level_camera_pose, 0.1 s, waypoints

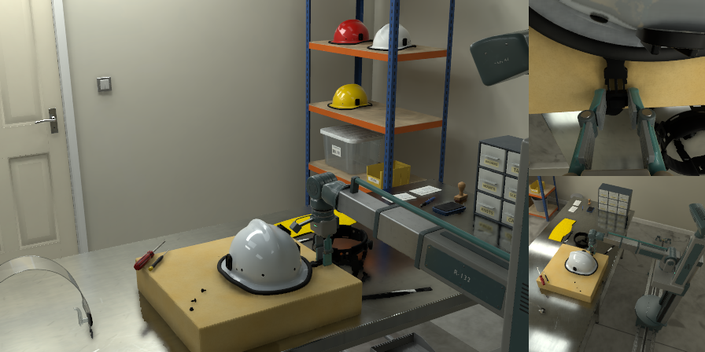R 162 819 1804, 3 100 1, -47 0 88, 27. Camera 937, -1 30 96, 100 2 0
R541705701503600501453500588027

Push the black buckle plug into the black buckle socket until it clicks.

R541705701503600501453500588041
